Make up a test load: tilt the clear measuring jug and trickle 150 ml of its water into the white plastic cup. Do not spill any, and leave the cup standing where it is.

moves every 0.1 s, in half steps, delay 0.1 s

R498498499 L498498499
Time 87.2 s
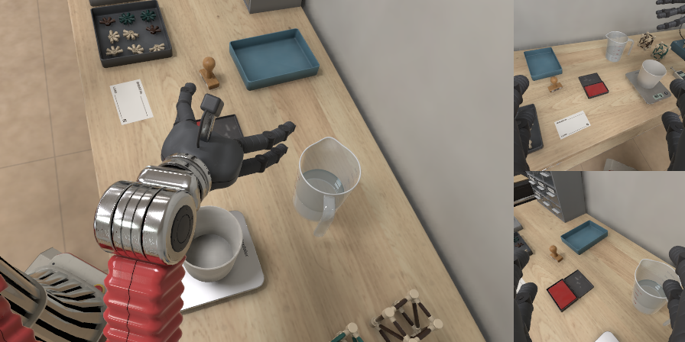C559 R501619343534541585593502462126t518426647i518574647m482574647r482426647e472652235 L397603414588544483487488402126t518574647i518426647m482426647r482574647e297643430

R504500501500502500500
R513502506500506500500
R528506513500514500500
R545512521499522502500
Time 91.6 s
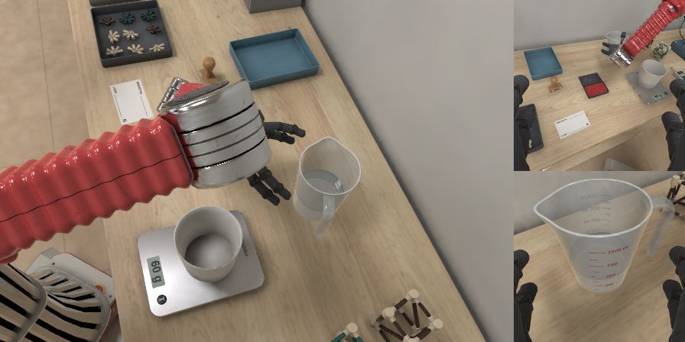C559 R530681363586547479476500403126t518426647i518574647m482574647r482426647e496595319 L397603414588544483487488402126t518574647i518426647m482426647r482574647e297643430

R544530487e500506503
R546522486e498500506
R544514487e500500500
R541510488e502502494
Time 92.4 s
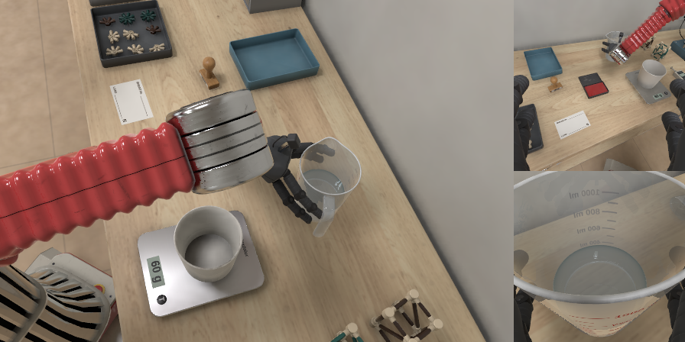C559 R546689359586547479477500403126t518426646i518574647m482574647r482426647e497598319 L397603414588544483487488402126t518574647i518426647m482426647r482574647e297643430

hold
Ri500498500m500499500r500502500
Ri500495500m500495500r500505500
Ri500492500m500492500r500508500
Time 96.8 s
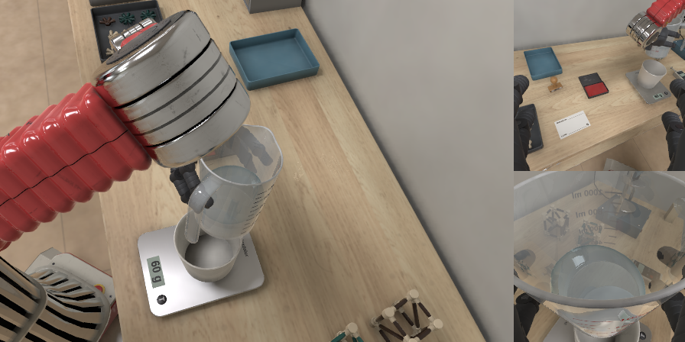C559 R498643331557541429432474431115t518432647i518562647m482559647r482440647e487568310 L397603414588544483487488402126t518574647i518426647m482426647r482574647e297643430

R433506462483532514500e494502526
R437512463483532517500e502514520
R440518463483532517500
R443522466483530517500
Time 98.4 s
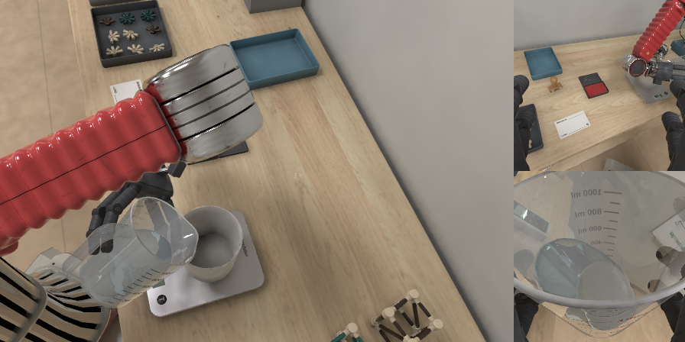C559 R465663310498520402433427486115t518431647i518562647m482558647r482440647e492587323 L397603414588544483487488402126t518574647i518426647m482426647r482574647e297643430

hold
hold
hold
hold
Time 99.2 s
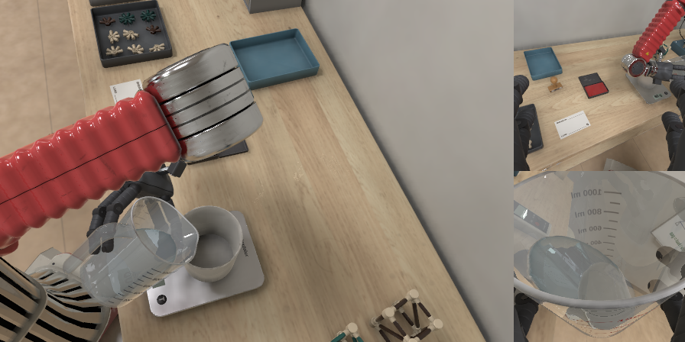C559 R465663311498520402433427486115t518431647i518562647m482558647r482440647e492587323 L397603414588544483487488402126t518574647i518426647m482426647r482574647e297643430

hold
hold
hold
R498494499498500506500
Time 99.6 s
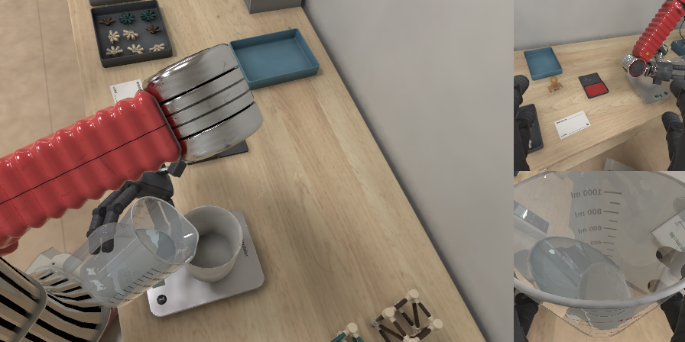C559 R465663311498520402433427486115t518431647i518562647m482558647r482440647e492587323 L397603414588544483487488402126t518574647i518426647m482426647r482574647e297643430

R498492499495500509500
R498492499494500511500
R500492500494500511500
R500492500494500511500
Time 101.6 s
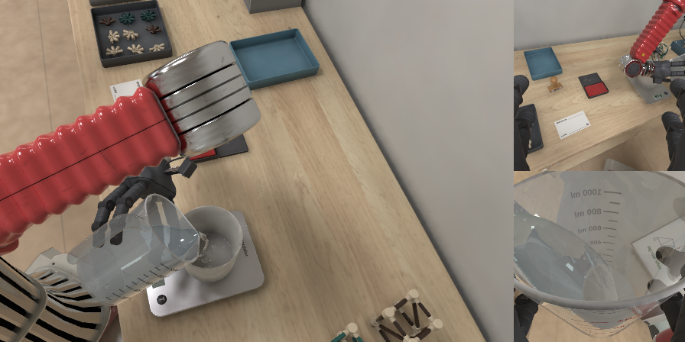C559 R466661311495511401447415493115t518431647i518561647m482558647r482439647e492588325 L397603414588544483487488402126t518574647i518426647m482426647r482574647e297643430

hold
R498494499
R500494497499500502500
hold
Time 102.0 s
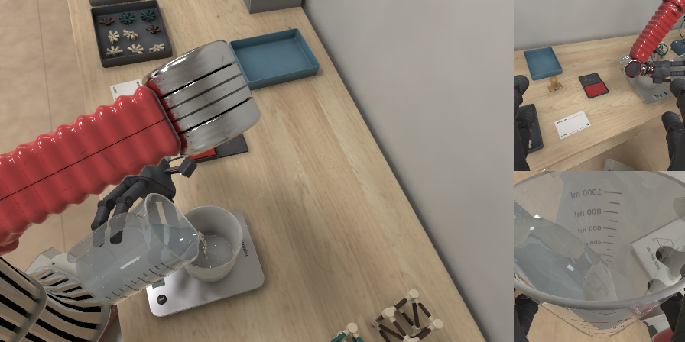C559 R466661311495510401448415494115t518431647i518561647m482558647r482439647e492589326 L397603414588544483487488402126t518574647i518426647m482426647r482574647e297643430

hold
hold
R498496499499500502500
hold
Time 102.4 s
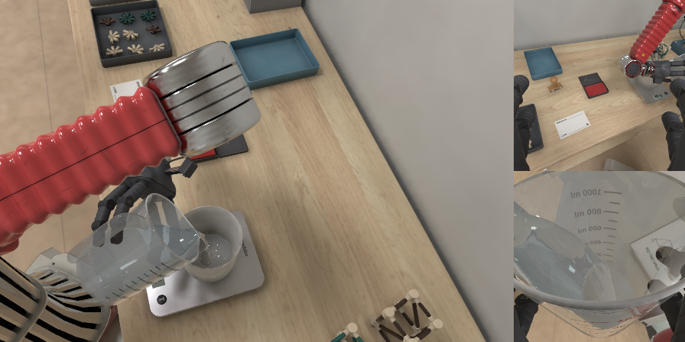C559 R466661311495510401449414494115t518431647i518561647m482558647r482439647e492589325 L397603414588544483487488402126t518574647i518426647m482426647r482574647e297643430

R500496500
R500496500499500502500
hold
hold
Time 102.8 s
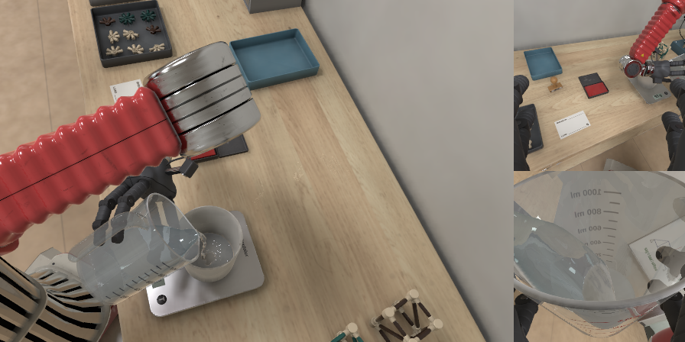C559 R466661311495509401449414494115t518431647i518561647m482558647r482439647e492589326 L397603414588544483487488402126t518574647i518426647m482426647r482574647e297643430

R498494499
R498494499499500502500
hold
R498496499499500502500
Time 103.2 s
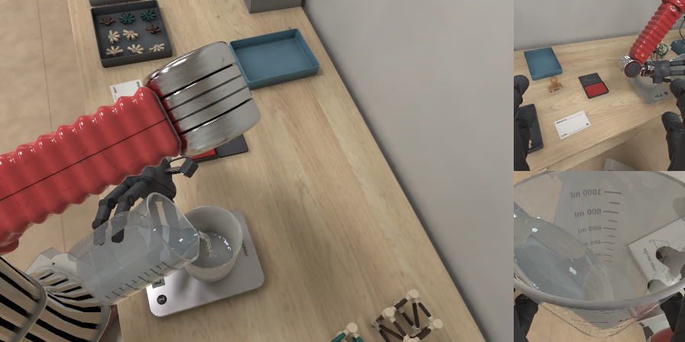C559 R466660311495509401450413495115t518431647i518561647m482558647r482439647e492589326 L397603414588544483487488402126t518574647i518426647m482426647r482574647e297643430

Rt500521505
hold
hold
hold
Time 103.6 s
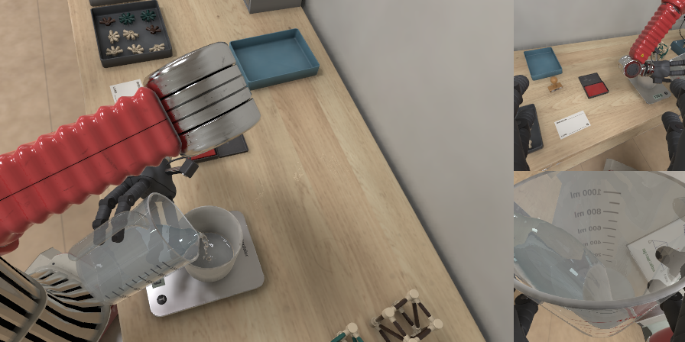C559 R466660311495508400450413495115t518430647i518561647m482558647r482439647e492589326 L397603414588544483487488402126t518574647i518426647m482426647r482574647e297643430

Rm500459498
hold
hold
hold
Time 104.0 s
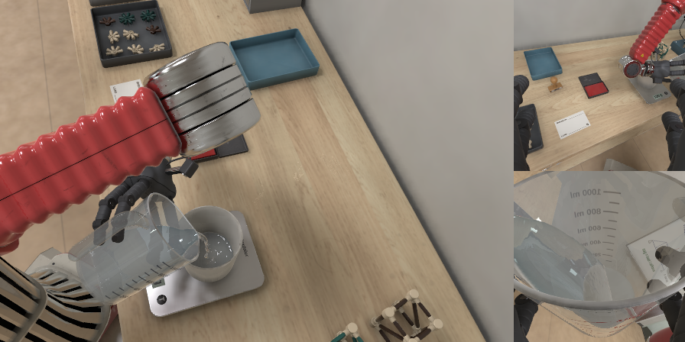C559 R466660311495508400450413495115t518430647i518561647m482558648r482439647e492589326 L397603414588544483487488402126t518574647i518426647m482426647r482574647e297643430

hold
hold
hold
hold
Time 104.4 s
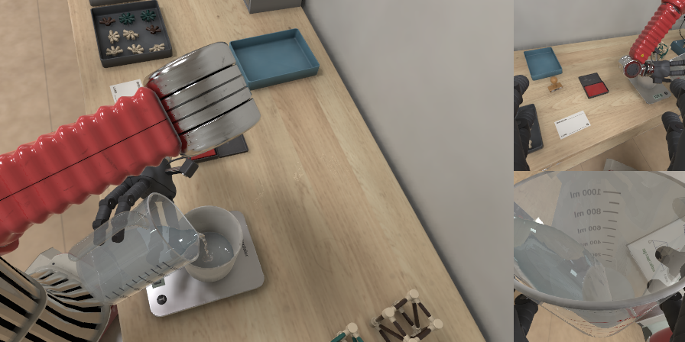C559 R466660311495508400450413495115t518430647i518561647m482558648r482439647e492589326 L397603414588544483487488402126t518574647i518426647m482426647r482574647e297643430

hold
hold
R500496497499500502500
hold
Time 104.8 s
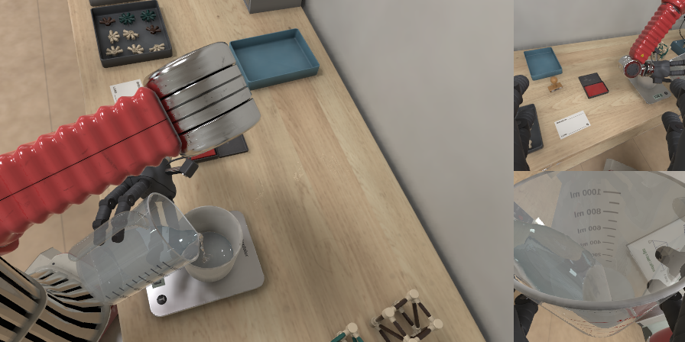C559 R466660311495508400451413495115t518430647i518561647m482558648r482439647e492589326 L397603414588544483487488402126t518574647i518426647m482426647r482574647e297643430

R500496500500500503500
hold
hold
hold
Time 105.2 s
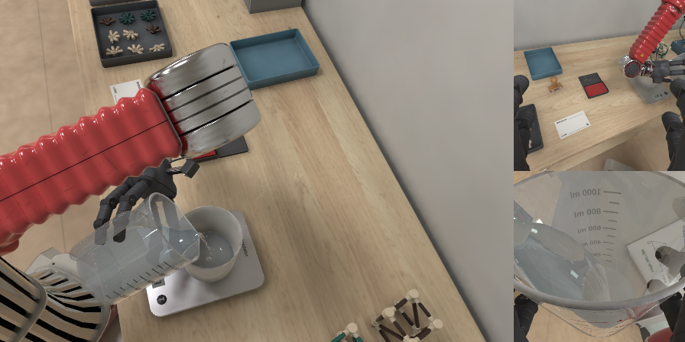C559 R466660311495508400452412495115t518430647i518561647m482558648r482439647e492590326 L397603414588544483487488402126t518574647i518426647m482426647r482574647e297643430

Rr500544498
R498494499499500502500
hold
hold
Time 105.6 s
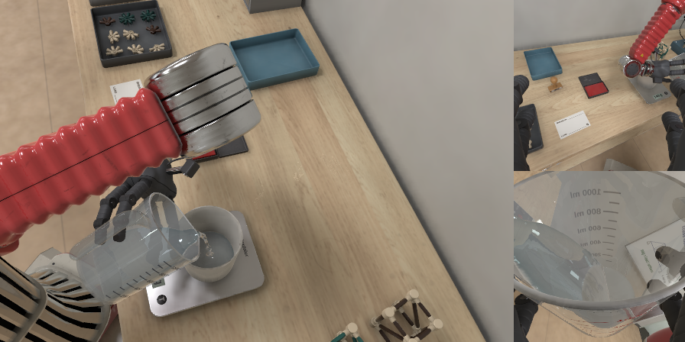C559 R466660311495508400452412496115t518430647i518561647m482558648r482439647e492590326 L397603414588544483487488402126t518574647i518426647m482426647r482574647e297643430

hold
hold
R500496497499500502500
hold
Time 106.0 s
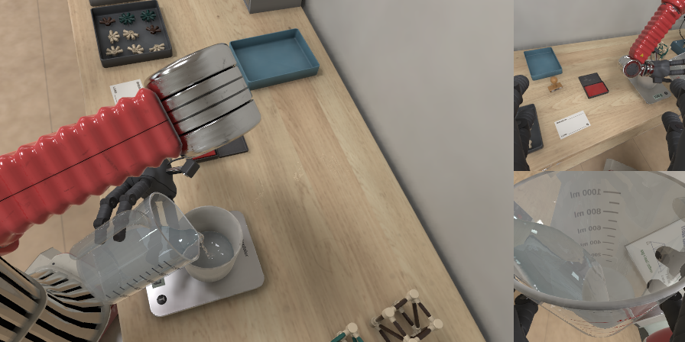C559 R466660311495508400452412496115t518430647i518561647m482558648r482439647e492590326 L397603414588544483487488402126t518574647i518426647m482426647r482574647e297643430

hold
hold
hold
R498496499499500502500
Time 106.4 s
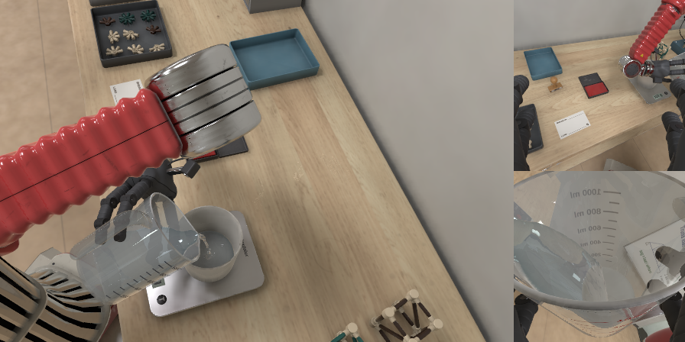C559 R466660311495507400453412496115t518430647i518561647m482558648r482439647e492590326 L397603414588544483487488402126t518574647i518426647m482426647r482574647e297643430

hold
hold
hold
hold
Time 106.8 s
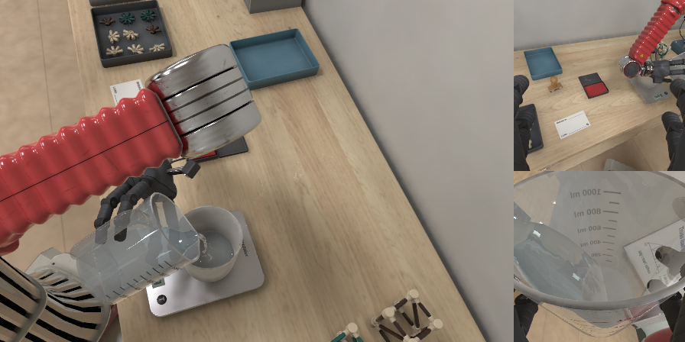C559 R466660311495507400454412497115t518430647i518561647m482558648r482439647e492590326 L397603414588544483487488402126t518574647i518426647m482426647r482574647e297643430

hold
hold
R500496500499500502500
hold
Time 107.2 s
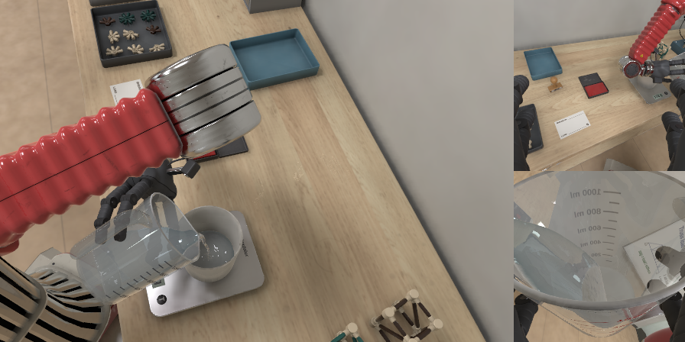C559 R466660311495507400454411497115t518430647i518561647m482558648r482439647e492590326 L397603414588544483487488402126t518574647i518426647m482426647r482574647e297643430

hold
hold
hold
hold
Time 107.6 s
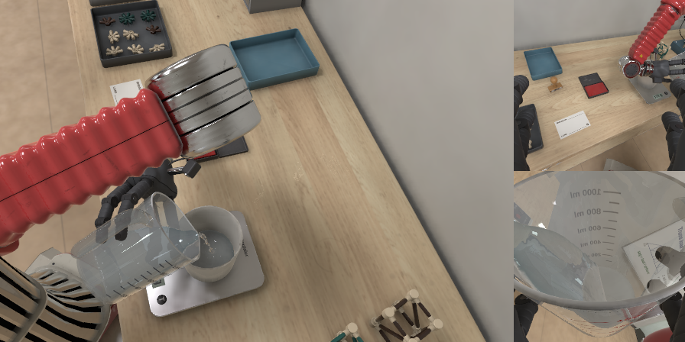C559 R466660311495506400454411497115t518430647i518561647m482558648r482439647e492590326 L397603414588544483487488402126t518574647i518426647m482426647r482574647e297643430

R498496499499500502500
hold
hold
hold
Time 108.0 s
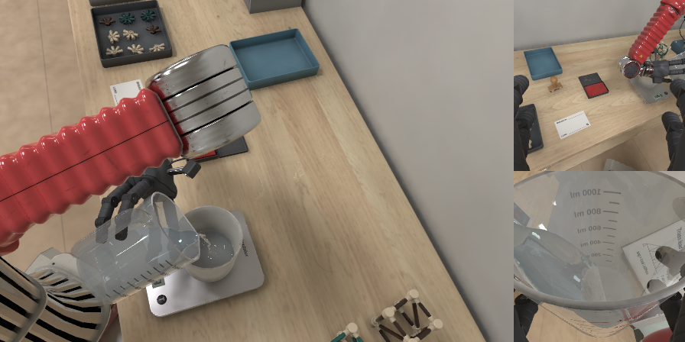C559 R466660311495506400455411497115t518430647i518561647m482558648r482439647e492590326 L397603414588544483487488402126t518574647i518426647m482426647r482574647e297643430

hold
hold
hold
hold
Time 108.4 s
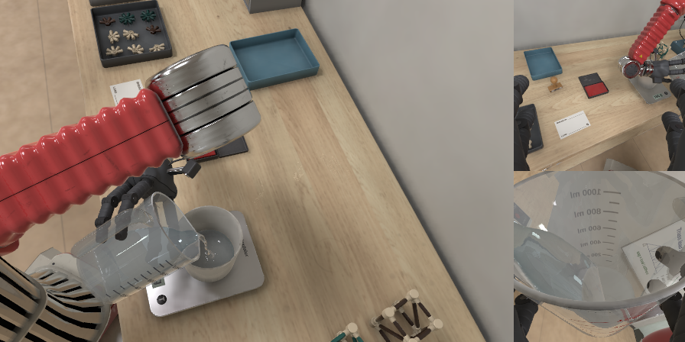C559 R466660311495506400455411497115t518430647i518561647m482558648r482439647e492590326 L397603414588544483487488402126t518574647i518426647m482426647r482574647e297643430

hold
hold
hold
hold
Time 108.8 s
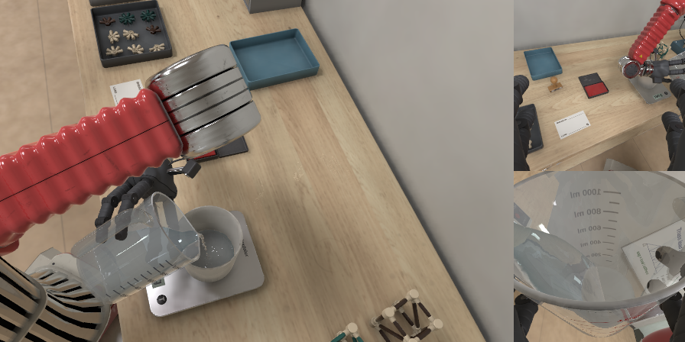C559 R466660311495506400455411497115t518430647i518561647m482558648r482439647e492590326 L397603414588544483487488402126t518574647i518426647m482426647r482574647e297643430

hold
hold
hold
hold
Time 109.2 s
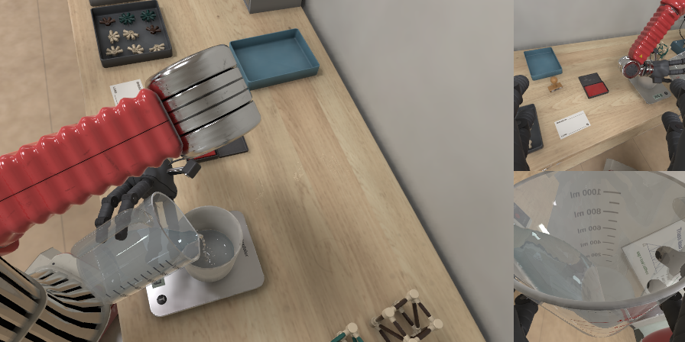C559 R466660311495506400455411497115t518430647i518561647m482558648r482439647e492590326 L397603414588544483487488402126t518574647i518426647m482426647r482574647e297643430

R500494497
hold
R498498499501500498500
R497500497503500497500
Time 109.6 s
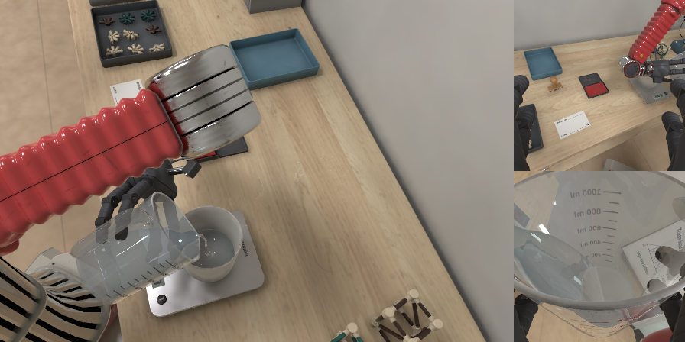C559 R466660311495506400455411497115t518430647i518561647m482558648r482439647e492590326 L397603414588544483487488402126t518574647i518426647m482426647r482574647e297643430

R497500497504500493500
R497500497505500488500
R495500496506500487500
R494500498507500485500
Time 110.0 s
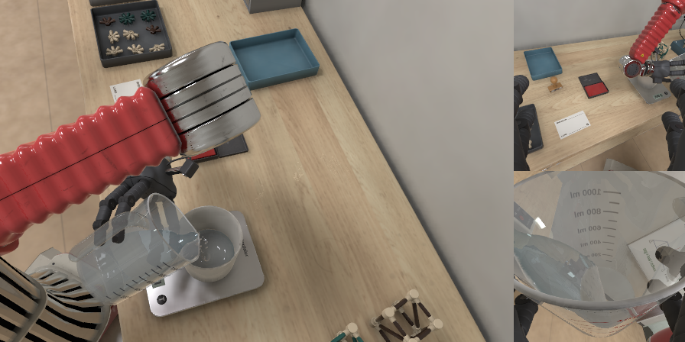C559 R466660311495509401450414495115t518430647i518561647m482558648r482439647e492589326 L397603414588544483487488402126t518574647i518426647m482426647r482574647e297643430

R496502499507500485500
R497500497506500489500
R497498497504500493500
hold
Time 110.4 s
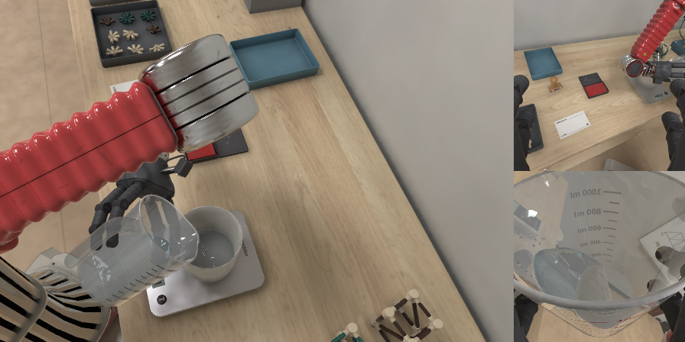C559 R465662311496515401441420490115t518430647i518561647m482558648r482439647e491587326 L397603414588544483487488402126t518574647i518426647m482426647r482574647e297643430

R500496500500500500500
Rt501521505i499456498m499460497r499545498
R498498499
hold
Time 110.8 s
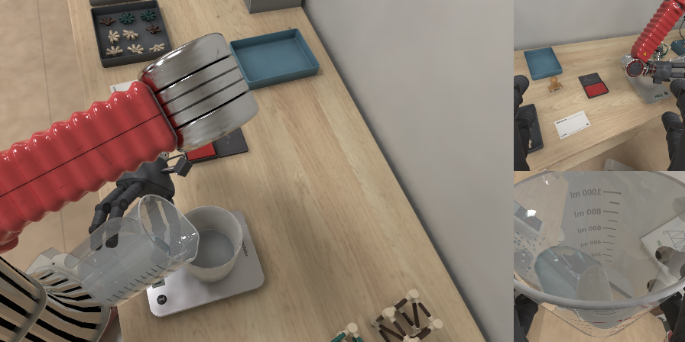C559 R466662311496515401441420490115t519430647i518561647m482558648r482439647e491587326 L397603414588544483487488402126t518574647i518426647m482426647r482574647e297643430

hold
hold
hold
hold
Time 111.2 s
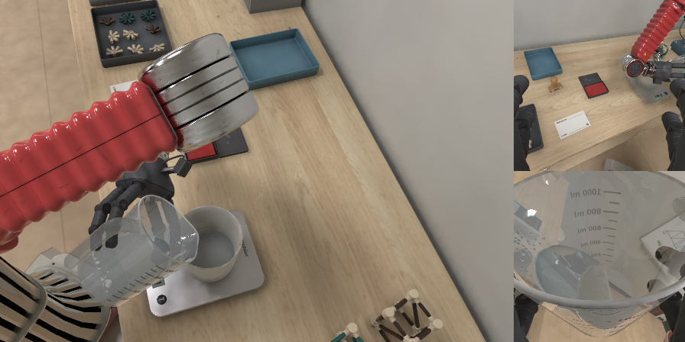C559 R465662311496515401441420490115t519430647i518561647m482558648r482439647e491587326 L397603414588544483487488402126t518574647i518426647m482426647r482574647e297643430

hold
hold
hold
hold
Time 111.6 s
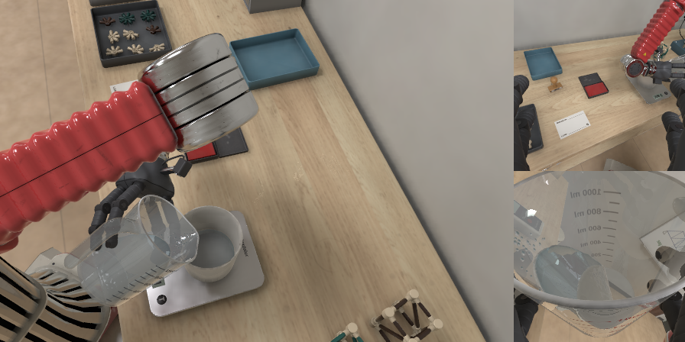C559 R465662311496515401441420490115t519430647i518561647m482558648r482439647e491587326 L397603414588544483487488402126t518574647i518426647m482426647r482574647e297643430

hold
R500490500501500498500
R504480501504498493500
R509468505506496487500
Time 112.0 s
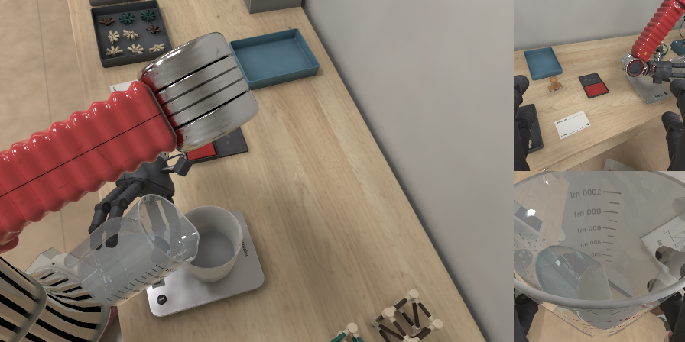C559 R466661311497516401440421489115t519430647i518561647m482558648r482439647e491586325 L397603414588544483487488402126t518574647i518426647m482426647r482574647e297643430

R515458510508494481500
R526452516512490476500
R535450521515486473500
R539454525516482474500
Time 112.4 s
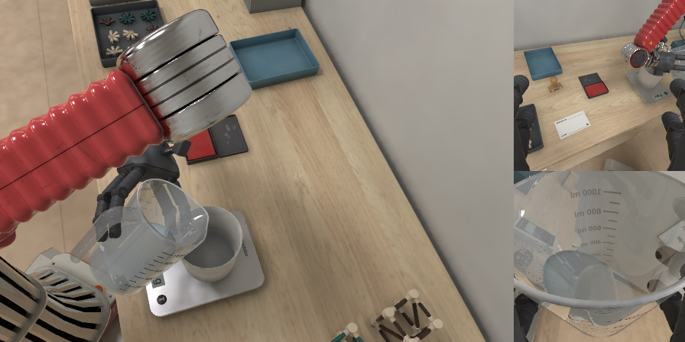C559 R469654313504522403431430481115t519430647i518561647m482558648r482439647e488577322 L397603414588544483487488402126t518574647i518426647m482426647r482574647e297643430

R544458526515478476500e483464486
R547464528514476477500
R549470528514474480500
R554474532515472482500
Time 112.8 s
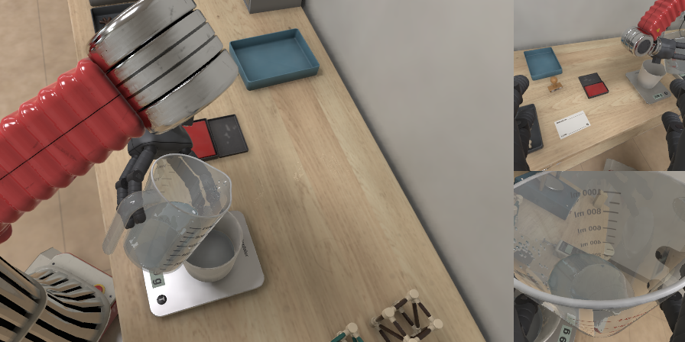C559 R481645320526532409424449460115t519430647i518561647m482558648r482439647e484569319 L397603414588544483487488402126t518574647i518426647m482426647r482574647e297643430

R554478532517472483500
R554482532517472483500
R558486533516470484500
R563492534517470486500
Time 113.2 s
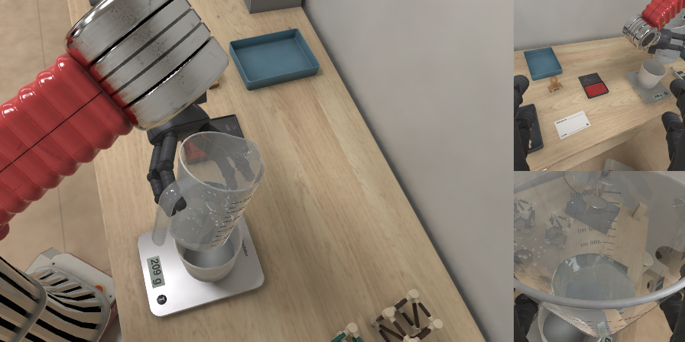C559 R494642328548538421428465440115t519430647i518561647m482558648r482439647e482564316 L397603414588544483487488402126t518574647i518426647m482426647r482574647e297643430

R566496537519470487500
R569502536519470490500
R569506536518468491500
R573514540518468491500
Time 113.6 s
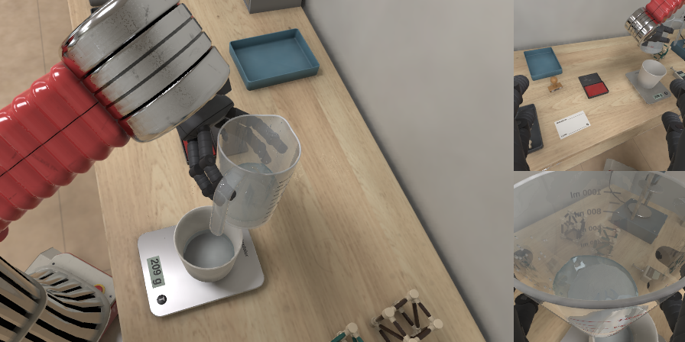C559 R509642337567543439441480422115t519430647i518561647m482558648r482439647e482563312 L397603414588544483487488402126t518574647i518426647m482426647r482574647e297643430

R578522541520468491500t499521504i500457498
R579532542521470494500e534540471
R579540542517472496500e544556469
R575552539513478497500e535554490
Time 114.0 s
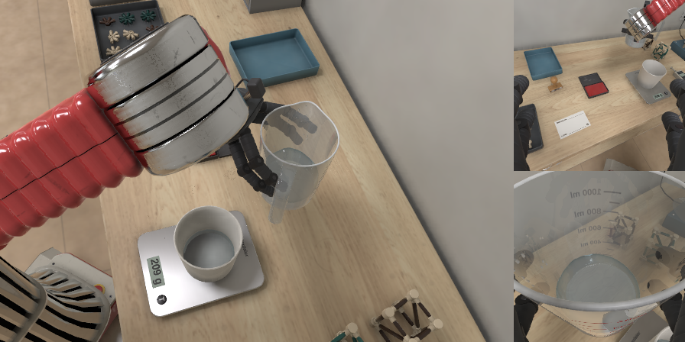C559 R526648347580546462460494409115t518431647i518561647m482558648r482439647e487567307 L397603414588544483487488402126t518574647i518426647m482426647r482574647e297643430

R570560538510482498500
R558568533504484498500
R546572526501486498500
R536574517502488501500
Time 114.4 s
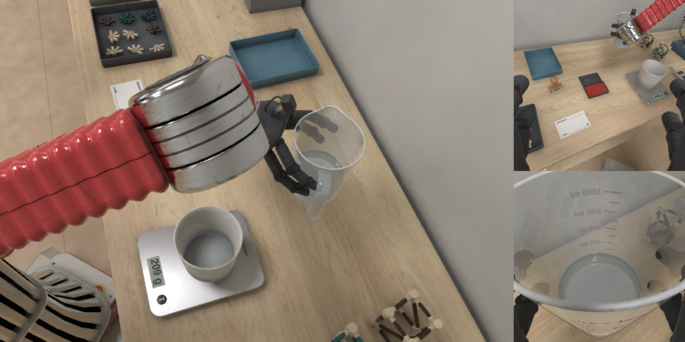C559 R540662355585547474471499404115t518431647i518561647m482558648r482439647e493577309 L397603414588544483487488402126t518574647i518426647m482426647r482574647e297643430

R524568512502490501500
R515560507
R509556505
R506546505
